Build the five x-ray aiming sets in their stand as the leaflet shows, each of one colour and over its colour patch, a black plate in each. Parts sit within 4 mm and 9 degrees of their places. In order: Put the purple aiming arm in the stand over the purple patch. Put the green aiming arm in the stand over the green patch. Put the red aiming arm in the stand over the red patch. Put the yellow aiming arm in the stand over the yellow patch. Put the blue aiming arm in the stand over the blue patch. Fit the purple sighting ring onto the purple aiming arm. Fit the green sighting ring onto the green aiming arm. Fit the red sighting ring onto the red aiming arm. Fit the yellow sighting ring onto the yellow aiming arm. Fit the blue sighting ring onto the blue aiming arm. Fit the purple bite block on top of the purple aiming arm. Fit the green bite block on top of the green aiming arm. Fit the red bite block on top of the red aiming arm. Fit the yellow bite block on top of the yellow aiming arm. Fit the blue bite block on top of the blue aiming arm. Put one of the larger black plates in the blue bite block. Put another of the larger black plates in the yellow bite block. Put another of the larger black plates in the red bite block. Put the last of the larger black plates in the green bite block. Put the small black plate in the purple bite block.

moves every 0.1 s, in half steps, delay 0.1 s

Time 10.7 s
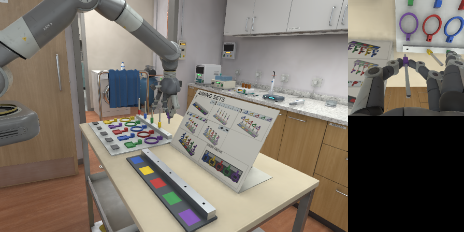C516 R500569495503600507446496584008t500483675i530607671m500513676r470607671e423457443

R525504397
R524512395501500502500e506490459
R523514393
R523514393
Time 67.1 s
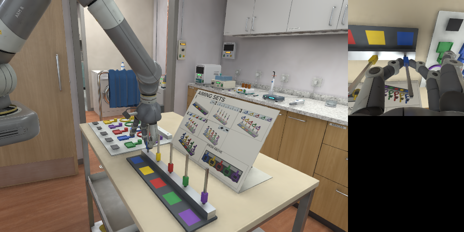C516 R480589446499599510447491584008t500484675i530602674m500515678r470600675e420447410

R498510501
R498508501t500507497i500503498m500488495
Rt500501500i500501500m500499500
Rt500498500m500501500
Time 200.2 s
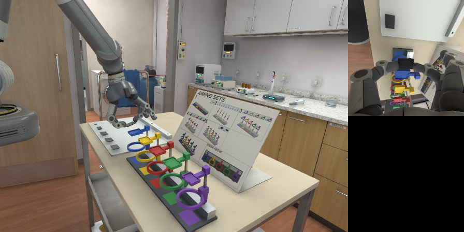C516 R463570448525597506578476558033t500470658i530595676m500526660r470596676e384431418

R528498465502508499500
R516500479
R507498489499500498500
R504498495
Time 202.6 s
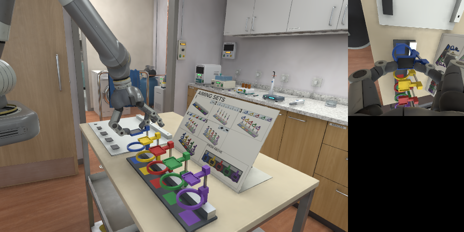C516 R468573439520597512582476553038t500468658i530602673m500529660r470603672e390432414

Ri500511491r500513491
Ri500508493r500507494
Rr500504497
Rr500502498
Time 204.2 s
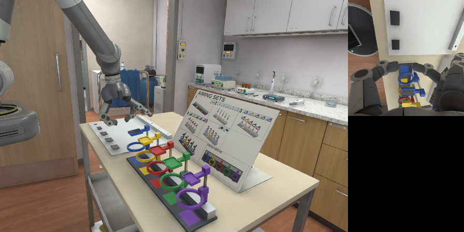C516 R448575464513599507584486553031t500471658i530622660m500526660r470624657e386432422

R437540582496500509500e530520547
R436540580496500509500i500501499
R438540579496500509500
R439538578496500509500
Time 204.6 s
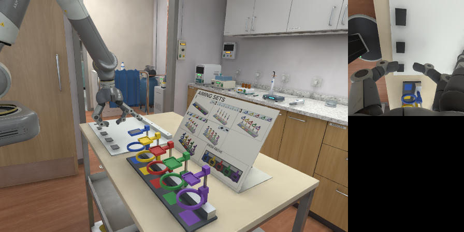C516 R433584482506600502584494553032t500471658i530625657m500527660r470625657e393436434

R443536573498498508500
R455528557
R466520541501500502500
R478512525
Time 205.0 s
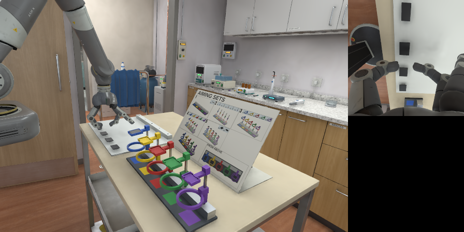C516 R421592497500600500584500554032t500471658i530625657m500527660r470625657e396442447

R488506514
R497502507
hold
hold
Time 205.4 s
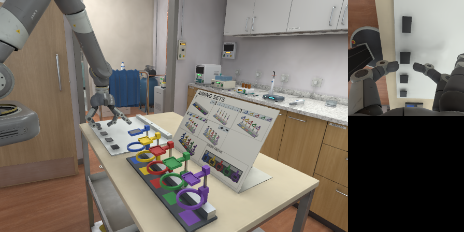C516 R418594501500600500584500553032t500471658i530625657m500527660r470625657e396444450

R499512498
R498524497
R499532498
R502534499
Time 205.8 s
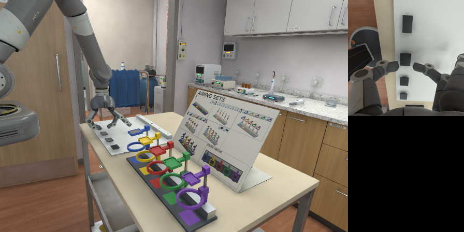C516 R418597501500600500584500554032t500471658i530625657m500527660r470625657e397445451

R502526499
R500516500
R499506498
R499502498
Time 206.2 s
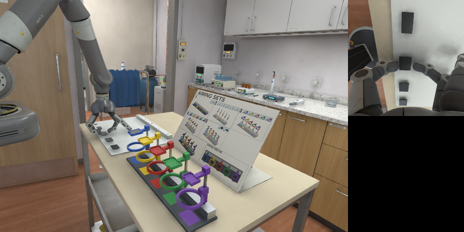C516 R418603501500600500584500554032t500471658i530625657m500527660r470625657e399448455

hold
Rt500504500m500496500
Rt500505500m500495500
Rm500495500
Rt500504500m500495500
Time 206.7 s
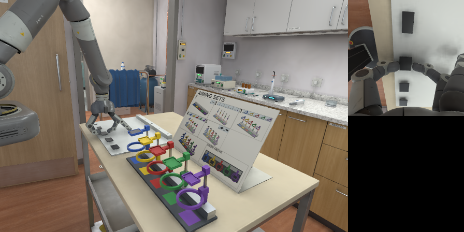C516 R418603501500600500584500554027t500474658i530625657m500524660r470625657e399448455

Rm500495500
Rt500499499m500498499
Rt500501498i500497503m500495497r500496503
Rt500503497i500493506m500493496r500493506
Ri500493506r500493506
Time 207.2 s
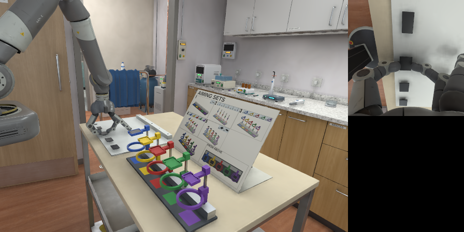C516 R418603501500600500584500554023t500475658i530624657m500521660r470624658e399448455

Rt500506498i500492506m500492497r500492506
Ri500492506r500492506
Ri500492506r500492506
Ri500492505r500492505
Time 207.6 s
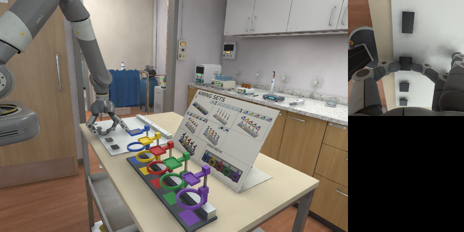C516 R418603501500600500584500554023t500475658i530615665m500521660r470615665e399448455

R500498500i500492505r500492505
R500484500i500492505r500492505
R502466499i500492505r500492505
R507440491i500493504r500492504
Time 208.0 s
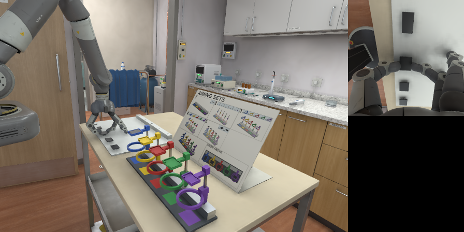C516 R418602501500600500584500554023t500475658i530606671m500521660r470605671e398447454

R515422482i500496502r500496502
R533430457499500498500i500498501r500497501
R552448434500500496500i500498501r500497501
R562464421501500495500
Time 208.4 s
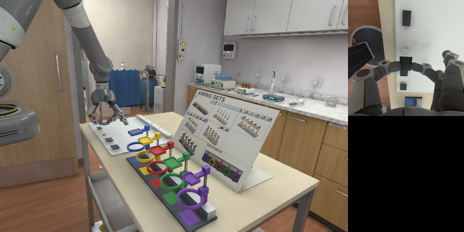C516 R421587496501600500584499554023t500475658i530599675m500521660r470598675e393439443

R567470416501502495500
R566472415500502493500
R566474415499500491500
R566474415501500490500
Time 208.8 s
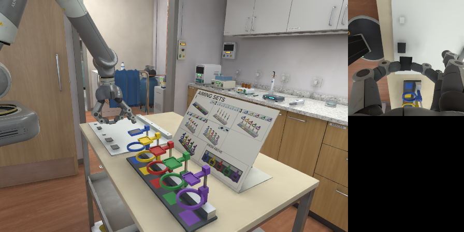C516 R434580480505600502585495553023t500475658i530598675m500521660r470596676e390434430

R567474416501500490500
R567474416501500490500
R564474416501500490500
R566476415501500490500
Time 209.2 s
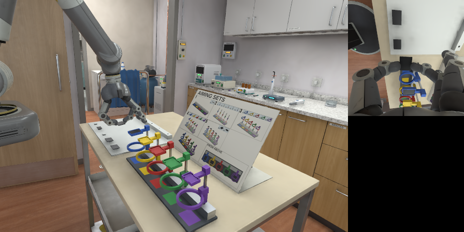C516 R450574459513599504584487553023t500475658i530598675m500521660r470595676e386432421

R566482415501502490500
R567488413502502492500
R567494413502500492500
R565498417499500491500
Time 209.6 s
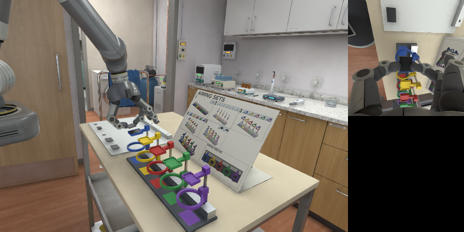C516 R465570440519598506583481552023t500475658i530598675m500521660r470595676e386431415

R560500425500502493500
R548500439
R533500455500500496500
R520500472
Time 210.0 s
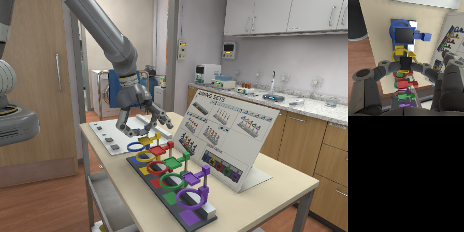C516 R478570424524597507582476552023t500475658i530598675m500521660r470595676e392433411

R512498486
R506498494
hold
R500500500
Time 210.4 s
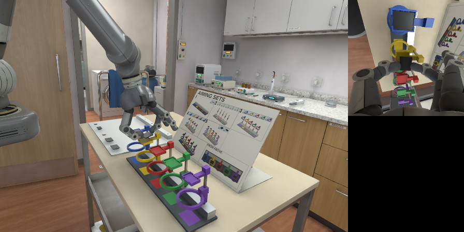C516 R481569420525597507582475552023t500475658i530598675m500521660r470595676e394433410

hold
R500502500
R496506500498500501500
R493512500497502502500
R494514501
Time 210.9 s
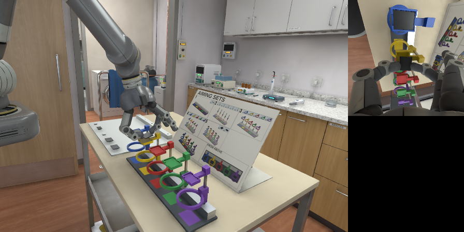C516 R481570420525597506582475552023t500475658i530598675m500521660r470595676e394433411

R495512503
R497508502503500501500
R498506504504498502500
R498506501509496507500
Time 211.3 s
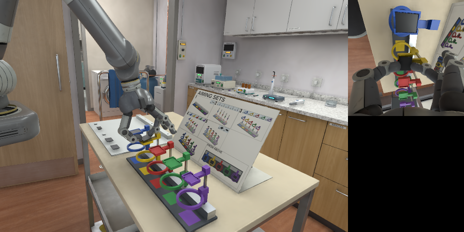C516 R480573420524597505582477552023t500475658i530598675m500521660r470595676e396434411

R502504499514496508500
R501502497510498506500
R497500495t500504498m500493497r500499500
Rt500501499m500498499
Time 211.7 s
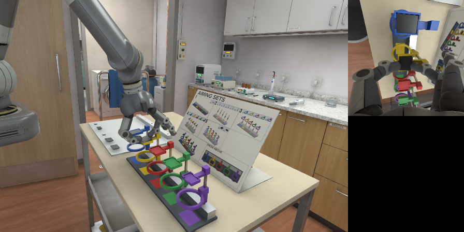C516 R480574420520597513582477552023t500475658i530598675m500521660r470595676e398435408

Rt500499500m500501500r500501500
Rt500497500m500502500r500501500
Rt500496500m500503500
Rt500497500
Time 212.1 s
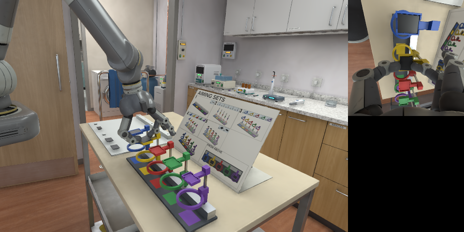C516 R480574420519597513582477552024t500475658i530598675m500522661r470596676e398435408

Rt500499500i500510494m500502500r500511494
Ri500516490r500517491
Rt500501500i500516490r500523486
Ri500516489r500516489
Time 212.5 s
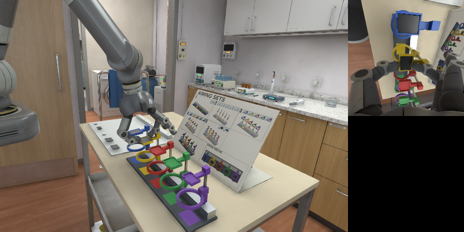C516 R479574420519597513582477552029t500472658i530602673m500524661r470600674e398435408

Ri500512490m500500499r500510492
Ri500509493r500505495
Ri500505495r500508493
R500498500
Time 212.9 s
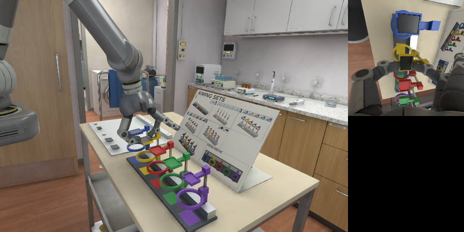C516 R479574420519597513582477552028t500473658i530621660m500525660r470618663e398435407

R499486503
R495472508t500498500i500505496m500502500r500503497
R481464523i500505496
R465466542499500503500
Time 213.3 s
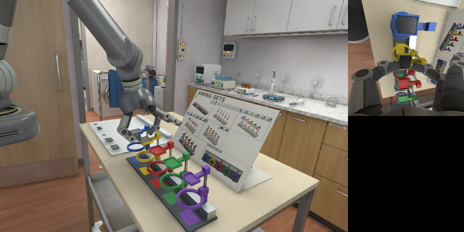C516 R479570421520597513582477552029t500473658i530620661m500525660r470625657e395434408

R449484563497500507500r500502498
R439506578495500508500
R436520584493500509500
R433524584494500510500
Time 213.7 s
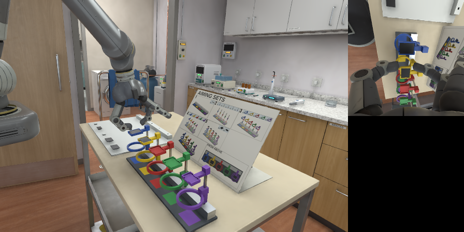C516 R470566431517598511583480552032t500471658i530624657m500526660r470622659e387431412

R435530583494500510500
R438540579494498510500
R439546578494498510500e532512530
R441548577495500508500
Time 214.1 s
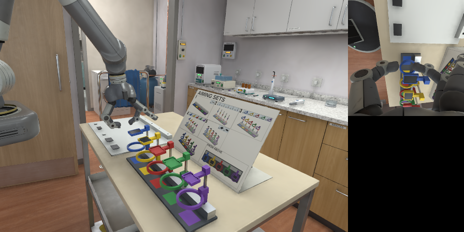C516 R454574452509599506584489553032t500471658i530625657m500526660r470623659e388432418

R440550575495500508500
R438550576496500509500
R443548573497500507500
R448544566499500505500
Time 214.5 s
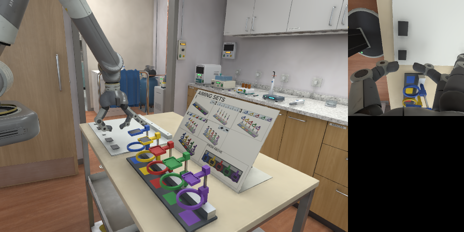C516 R441585468503600501584497553032t500471658i530625657m500526660r470623659e396436428

R458534551
R470524536499500503500
R481514523
R490508515
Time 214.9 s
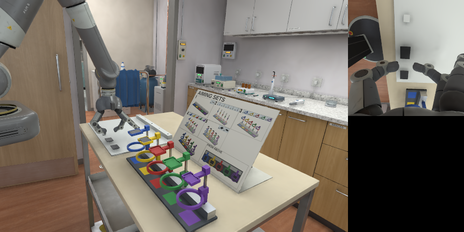C516 R432592479500600500585500553032t500471658i530625657m500526660r470623659e399440438

R494504506
hold
R500500500
hold
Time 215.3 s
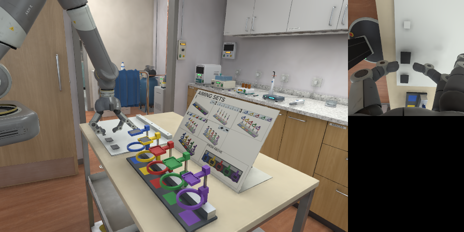C516 R430594482500600500585500553032t500471658i530625657m500526660r470623659e399441440

hold
hold
R499512498
R499524498
R500532500
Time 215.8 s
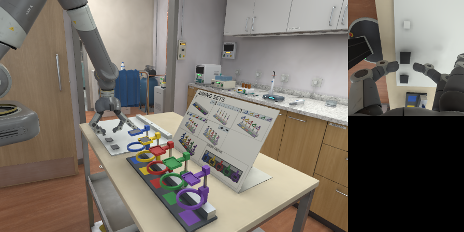C516 R430595482500600500585500553032t500471658i530625657m500526660r470623659e400441441

R500534500
R500528500
R500516500
R500506500
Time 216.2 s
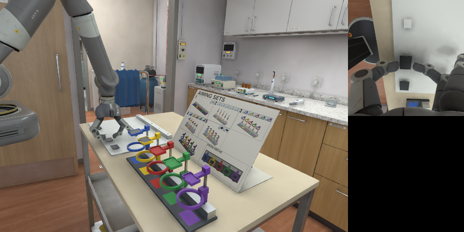C516 R430602482499600499585501553032t500471658i530625657m500526660r470623659e404445445

hold
hold
Rt500505500m500496500r500502498
Rm500495500
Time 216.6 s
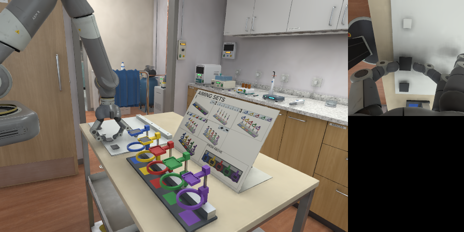C516 R430603482500600500585500553032t500471658i530625657m500526660r470623659e404446446

Rt500505500
Rt500504500m500495500
Rm500495500
Rt500499499m500498499
Rt500501498i500497502m500495497r500500499
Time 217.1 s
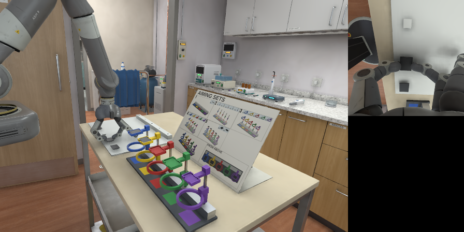C516 R430603482500600500585500553023t500476658i530625657m500522660r470622660e404446445

Rt500503497i500493506m500493496r500495504
Ri500493506r500492506
Rt500505498i500492506m500492497r500493505
Ri500492506r500495503
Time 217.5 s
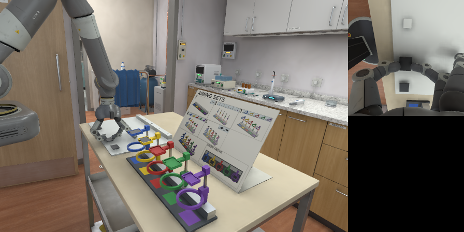C516 R430603482500600500585500553023t500475658i530621660m500521660r470616664e404446445

Ri500492506r500499501
Ri500492505
R499498498i500492505r500501500
R500486500i500492505
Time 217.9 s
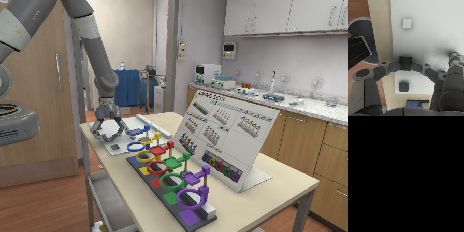C516 R430603482500600500585500553023t500475658i530610668m500521660r470608670e404445445

R503468498i500492505
R508440490i500493504r500498501
R516420476i500496502r500497502
R536422455501500497500
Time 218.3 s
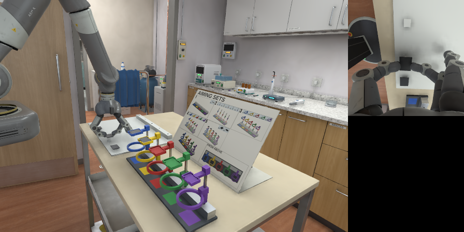C516 R430598482500600500585500553023t500475658i530602673m500521660r470608670e400441440

R552438434502500496500i500498500r500497502
R560450425501500495500
R564456420500500493500i500497501r500499500
R563456418500500493500i500497501
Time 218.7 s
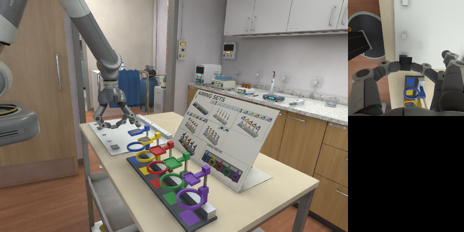C516 R441581468503600502584496554023t500475658i530597675m500521660r470604673e392434426

R562456421500502493500
R564460420502502492500r500497501
R563468418502500492500r500495502
R564480416501500490500
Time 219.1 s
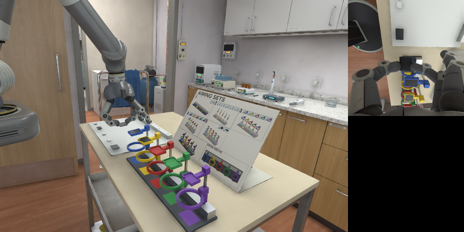C516 R455571450509600503584491553023t500475658i530595676m500521660r470603673e387431418

R567490413501500490500r500495502
R567498413501502490500r500495502
R567502413501502490500
R567502413501500490500
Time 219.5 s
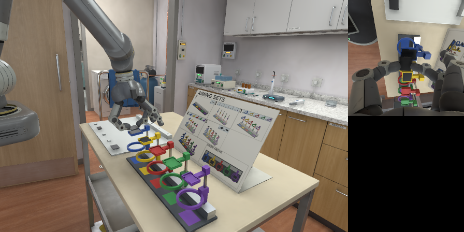C516 R469569432516599505583484553023t500475658i530595676m500521660r470597675e389432413

R568502415501500490500
R565502417502500492500
R559502423502500492500e535514465
R546502440e528512469
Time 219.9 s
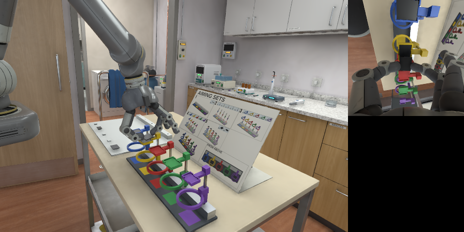C516 R484569413522597507582478553023t500475658i530595676m500521660r470595676e397434408

R533502457
R521500473
R511500484
R505500492499502498500
